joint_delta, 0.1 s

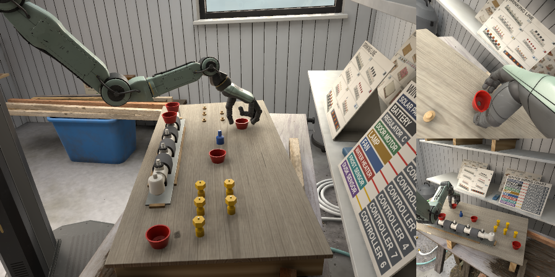R joints -4 31 71 -11 -67 19, 785 30 756, 0 1 -100, 97 -24 0, 67, tips 19 12 149, 31 98 150, 8 99 150, -13 48 80. Torso joints 566. Base. Camera 396 -1098 1264, 19 88 -44, 97 -24 -7

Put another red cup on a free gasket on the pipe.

R499497496499508503492t500504500i500495500m500495500r500500500 B500500500
